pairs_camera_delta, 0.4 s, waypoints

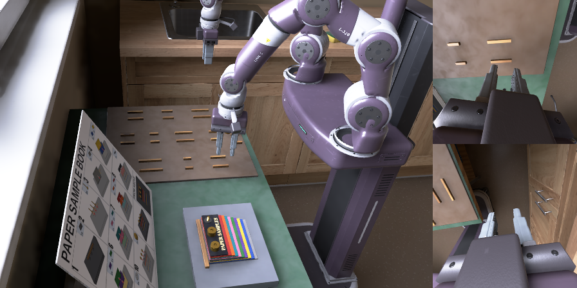R -34 -319 1483, -8 81 58, -19 -58 79, 32. L 27 16 1146, -9 82 57, 99 11 0, 28. Base. Camera 1555, 8 -81 -59

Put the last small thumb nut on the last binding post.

R: position x=+0 y=+0 z=+0 | L: position x=+12 y=-77 z=+130 rotation rx=+2.4 ry=-12.0 rz=-8.6 | base forward=+0 left=+0 turn_left=+0.0
